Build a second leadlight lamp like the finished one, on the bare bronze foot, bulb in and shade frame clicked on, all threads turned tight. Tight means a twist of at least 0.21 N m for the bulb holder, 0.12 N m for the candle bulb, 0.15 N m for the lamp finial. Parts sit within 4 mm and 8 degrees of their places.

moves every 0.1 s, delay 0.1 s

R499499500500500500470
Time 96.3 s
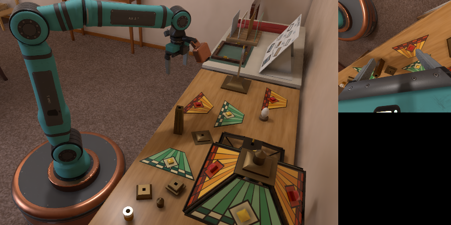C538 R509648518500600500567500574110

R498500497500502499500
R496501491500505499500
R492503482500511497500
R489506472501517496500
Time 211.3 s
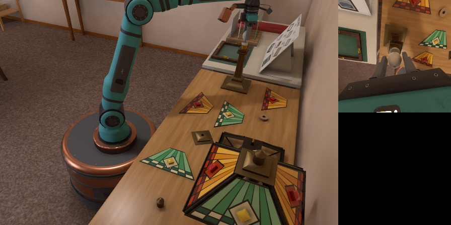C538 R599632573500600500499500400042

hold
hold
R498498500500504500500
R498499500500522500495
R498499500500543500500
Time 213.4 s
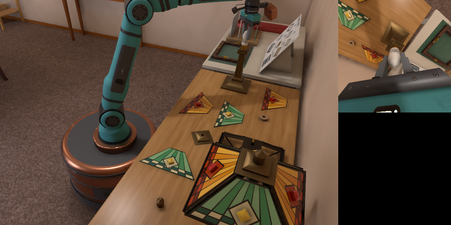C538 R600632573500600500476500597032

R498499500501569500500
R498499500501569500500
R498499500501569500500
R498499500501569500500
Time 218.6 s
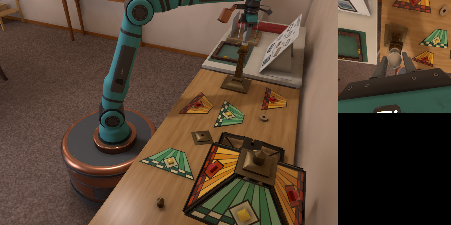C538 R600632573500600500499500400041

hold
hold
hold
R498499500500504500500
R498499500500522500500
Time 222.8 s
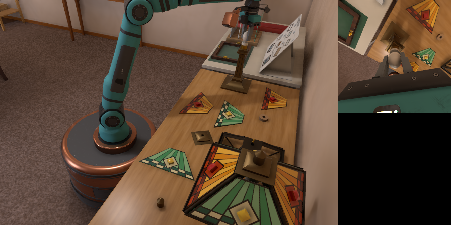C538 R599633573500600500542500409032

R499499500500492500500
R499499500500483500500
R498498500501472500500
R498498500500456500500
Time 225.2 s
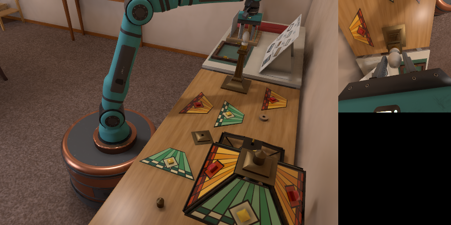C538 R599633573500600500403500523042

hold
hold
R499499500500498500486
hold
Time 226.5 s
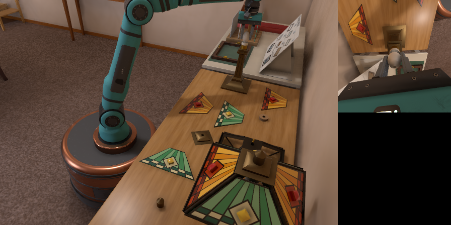C538 R600633573500600500405500532032

R498499500500565500500
R498499500500566500500
R498499500500566500500
R498499500500566500500
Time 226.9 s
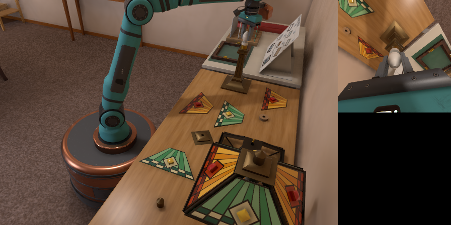C538 R600633573500600500451500587032

R498499500500565500500
R498499500500566500500
R498499500500566500500
R498499500500566500500
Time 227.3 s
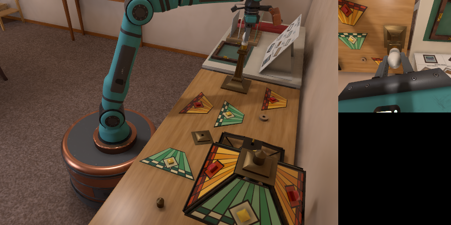C538 R600633573500600500523500597032

R498499500500565500500
R498499500500565500500
R498499500500565500500
R498499500500563500500
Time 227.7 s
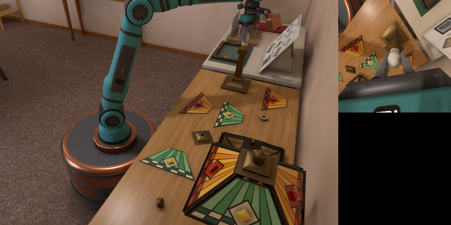C538 R599633573500600500583500556032

R498499500500553500500
R499499500500541500500
R499499500500532500500
R499499500500528500500
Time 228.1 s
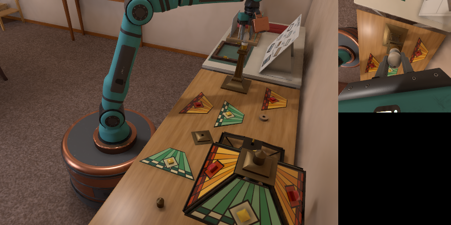C538 R599633573500600500600500501032

R499499500500527500500
R499499500500525500500
R499499500500518500500
hold
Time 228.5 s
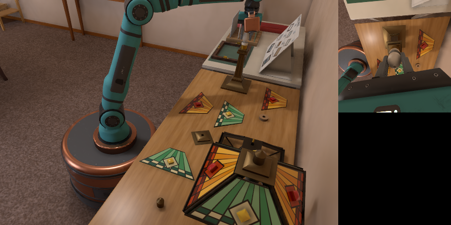C538 R599633573500600500596500472032

hold
hold
hold
R499499500500501500515
hold
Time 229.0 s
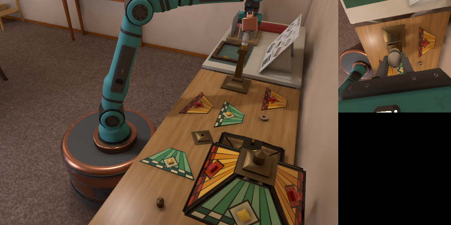C538 R599633573500600500594500467032

hold
R498498500
hold
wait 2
R498489500
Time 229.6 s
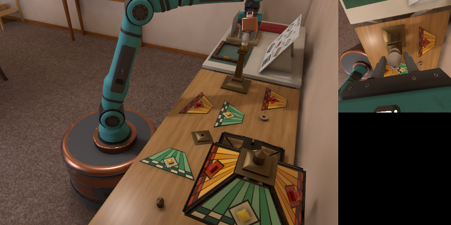C538 R600634573499600500594501466047

R499479499
R504467490500503499500
R511463479500506499500
R520477466500512500500
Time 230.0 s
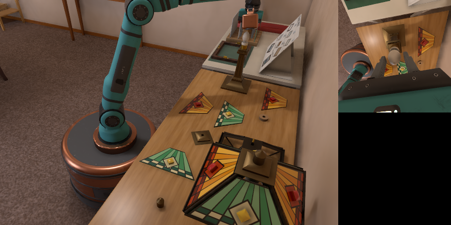C538 R600629572500600500594500466047

R527498459500517500500
R532523459500519500500
R533540463500519500500
R531549469500519500500
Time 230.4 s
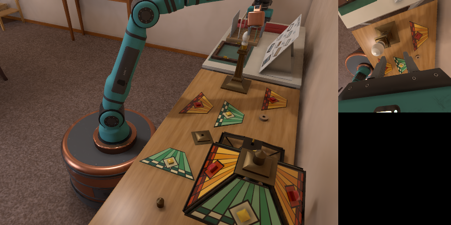C538 R608626561500600500587500451047

R530554473500520500500
R529555475500520500500
R530556476500520499500
R529557476499518499500
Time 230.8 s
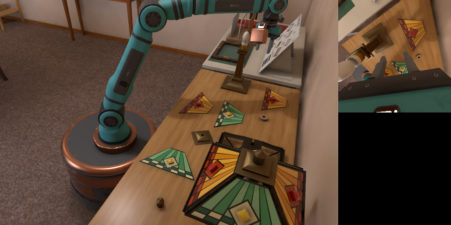C538 R619643551500600501574501433047

R529557477499517499500
R529556477500517500500
R529557477500517500500
R529557477500518500500
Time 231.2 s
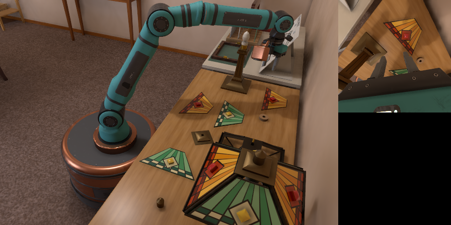C538 R629662544500600500559500419047

R527558478500517500500
R522557482500515499500
R516555486500510499500
R509548493
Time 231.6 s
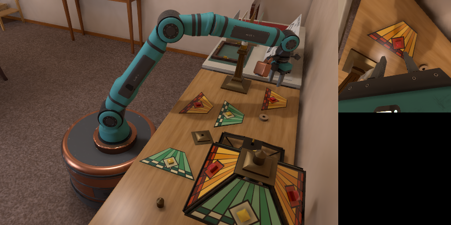C538 R638681537500600501543501410047

R504538497
R501524499500501500500
hold
hold
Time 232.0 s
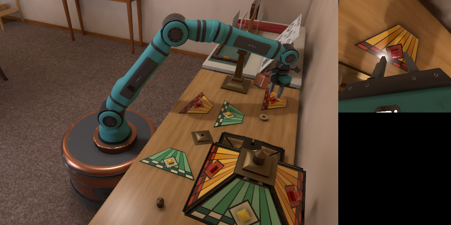C538 R641696535500600500538500408047

hold
hold
R498504500
R498510499499500500500
R498514499
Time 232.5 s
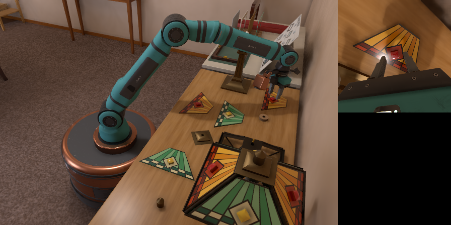C538 R641697535500600501538500407047

R498514499
R498509500
hold
R499501500
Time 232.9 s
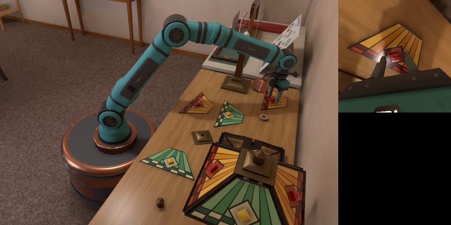C538 R641702534500600500538500407047

R499499500500500500460
R499499500500500500460
R499498500500500500460
R499498500500500500478
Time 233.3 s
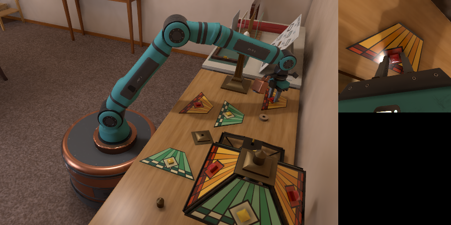C538 R641702535500600500538500407022

hold
hold
R499488499
R498477498500499500500
R495466491500494499500
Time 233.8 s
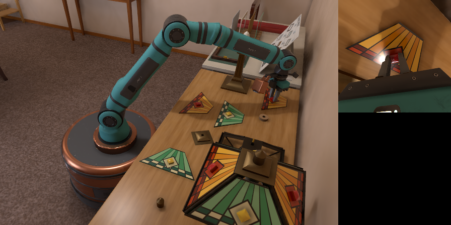C538 R641702534500600500538500407021

R491461485500487499500
R488465480500481499500
R487471478500478500500
R486480476500476500500
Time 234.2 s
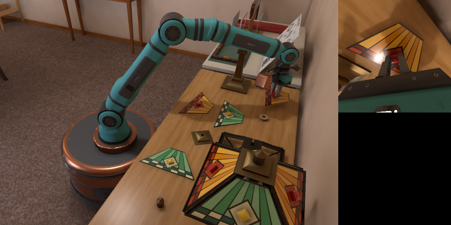C538 R638690530501600500551500414021

R485485474500476500500
R481488469499475500500
R478490464499476500500
R475492459499475500500
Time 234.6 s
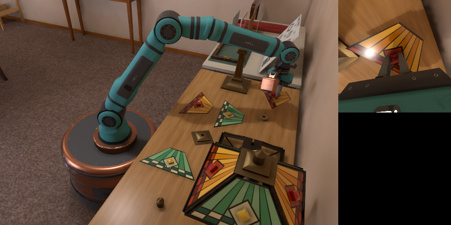C538 R634686521500600500573500431021

R472493454500476500500
R468496448500476500500
R466498444500476500500
R465499444499475500500
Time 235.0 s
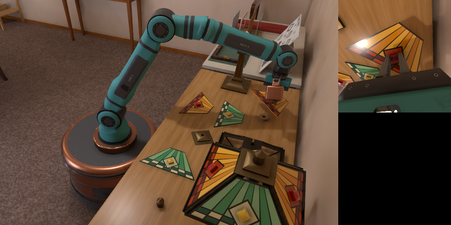C538 R625685505500600500589500454021

R466501446499475500500
R469502451499475500500
R472504455499476500500
R475506461499476500500
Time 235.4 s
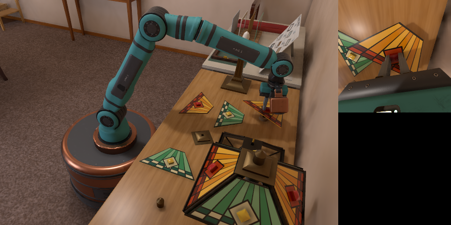C538 R615686488500600500598500481021

R478507465499475500500
R481508471500475500500
R484510474500475500500
R485515476500476500500
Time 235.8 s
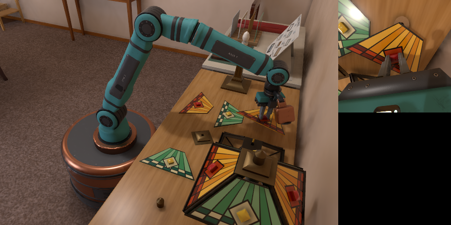C538 R609688477500600500600500509021

R485519476500478500500
R488520481500483500500
R491518486500488500500
R495515492
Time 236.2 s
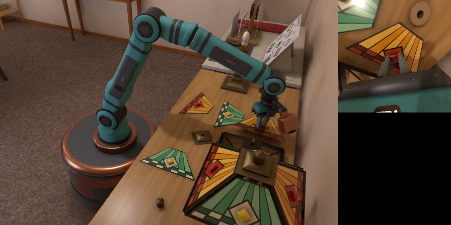C538 R605695469500600500595500532021

R497513496
R498513498
R498512499
hold
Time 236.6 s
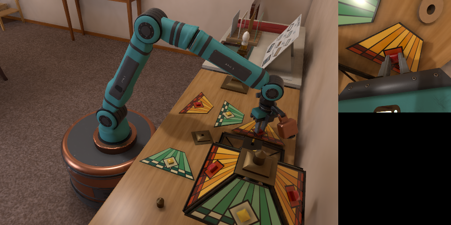C538 R604700468500600500593500536021

R499503500
hold
hold
hold
R499498500500500500516
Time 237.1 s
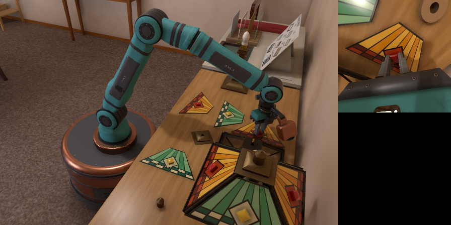C538 R604702468500600500593500536021

hold
hold
hold
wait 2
R499489500
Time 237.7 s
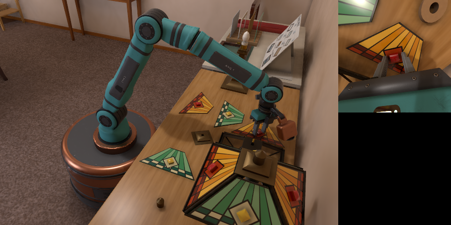C538 R604702468500600500593500536037

R498478500
R495461496499498499500
R491449491499495498540
R483445482498489497540
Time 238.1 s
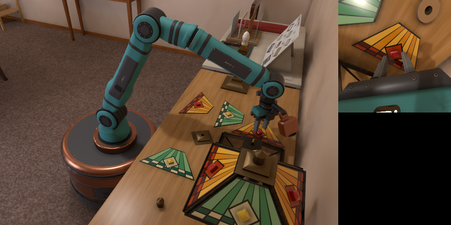C538 R604697468500600500593500536037

R477445474498483496540
R471448467497480496540
R469451463497478496540
R467454460496478496540
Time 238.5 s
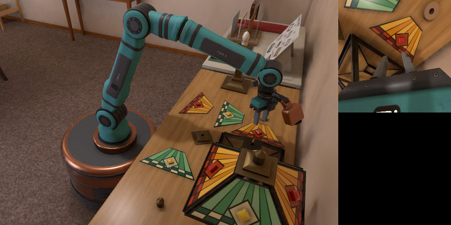C538 R597677459505600498585497553050

R467457458496478496533
R467462456495478496500
R468467454495478496500
R470476451495478496500
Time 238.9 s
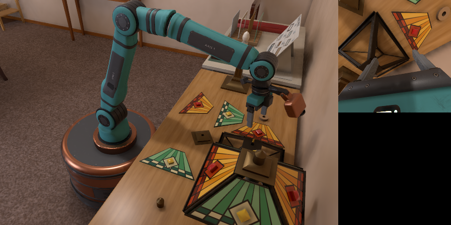C538 R586664445510599495569496573094

R474485448495478496500
R481499446494478497500
R488512449494480497500
R495523462496486498500
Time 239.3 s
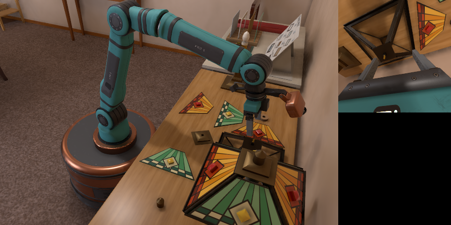C538 R579660428516598493548498588094

R498527478498492499500
R500520491
hold
hold
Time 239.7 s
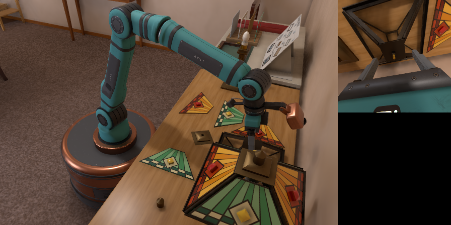C538 R579668420518598493539500592094

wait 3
R499499501
hold
hold
R500506501
R501513500
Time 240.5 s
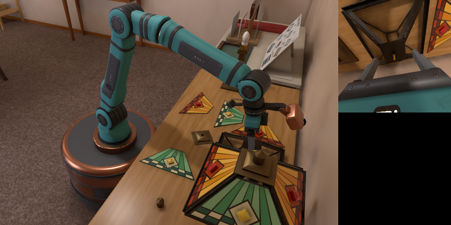C538 R579669420518598492539500592094

R501518500
R501517499
R500511500
hold
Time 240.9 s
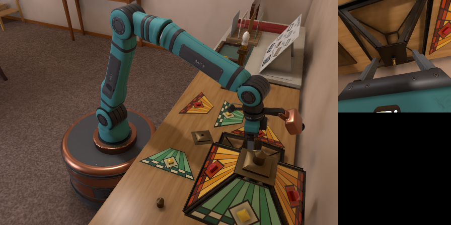C538 R579674420518598492539500592094

hold
R499499500499501500460
R499499500499501500460
R499499500500500500460
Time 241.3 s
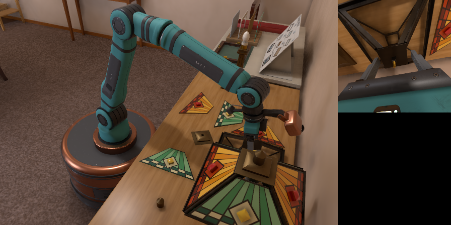C538 R579675420518598492540500592075

R499499501500500500460
R499499501500500500490
R499499501500500500490
R499499501500500500490
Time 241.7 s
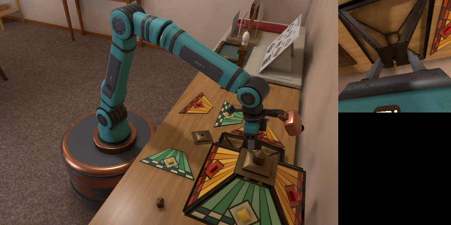C538 R579675420518598492540500592068

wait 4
R499489501
R500477504
R502462515
R504452530
